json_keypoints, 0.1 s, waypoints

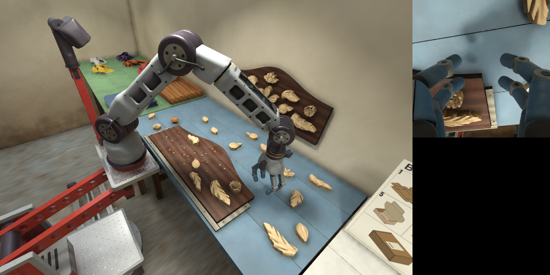R 688 -488 73, 0 0 -100, -13 -99 0, 51, tips 19 -34 146, 18 34 146, -18 34 147, -18 -33 147. Base. Camera 203 -753 669, 47 64 -60, 81 -58 1
{"arm": {"points": [687.3, -488.0, 193.3, 692.3, -452.6, 73.4, 683.0, -523.3, 73.3], "thumb": [18.7, -33.7, 146.5], "index": [18.4, 33.6, 146.5], "middle": [-18.4, 33.5, 146.6], "ring": [-18.4, -33.4, 146.5]}, "base": [0.0, 0.0, 0.000]}

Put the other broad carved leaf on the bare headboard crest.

{"arm": {"points": [727.3, -527.6, 189.3, 723.8, -492.7, 69.0, 732.0, -564.3, 69.6], "thumb": [18.0, -34.5, 146.5], "index": [18.4, 33.0, 146.5], "middle": [-18.4, 34.5, 146.6], "ring": [-18.4, -33.8, 146.6]}}
